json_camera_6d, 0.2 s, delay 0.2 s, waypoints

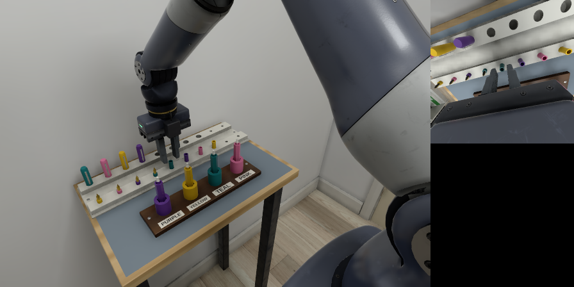R -113 29 658, 3 82 56, 79 -36 50, 23. Base. Camera 434, -3 -82 -57
{"arm": {"position": [-0.113, 0.029, 0.658], "rotation": [-0.615, -0.433, 0.659, 0.788, -0.364, 0.496], "gripper": 0.023}, "base": [0.000, 0.000, 0.000]}

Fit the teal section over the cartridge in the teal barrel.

{"arm": {"position": [-0.114, 0.035, 0.659], "rotation": [-0.615, -0.430, 0.662, 0.789, -0.355, 0.502], "gripper": 0.023}, "base": [0.000, 0.001, -0.001]}
